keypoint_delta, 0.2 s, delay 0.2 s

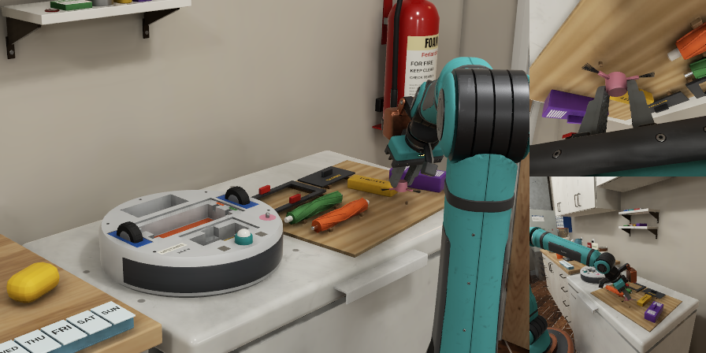R 293 615 1759, -18 85 50, -94 0 -34, 24. Camera 684, 0 33 94, 100 -1 0

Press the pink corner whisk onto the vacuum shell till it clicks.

R415456429480500493525500510
